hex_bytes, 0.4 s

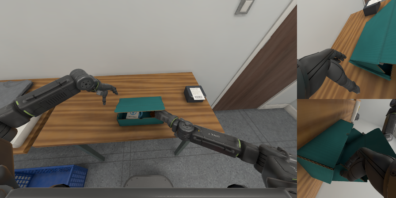R 66 529 361, -1 38 93, -99 -12 3, 0, tips 14 25 104, 17 35 103, 4 36 104, -10 54 101, -23 55 92. L -218 470 399, -1 99 -12, -48 -11 -87, 81, tips 13 10 103, 18 -89 104, 4 -89 106, -11 -90 103, -23 -87 86. Base. Head 0 50. Camera 639, 0 77 64, 100 0 0

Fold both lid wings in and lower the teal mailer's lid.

8007FC803800800800FFF7F47FF8018008008008067E47EB800800800800800800A2D4E38AB50EC994B4000800800800800800800800800800800800800800800800800800800800800
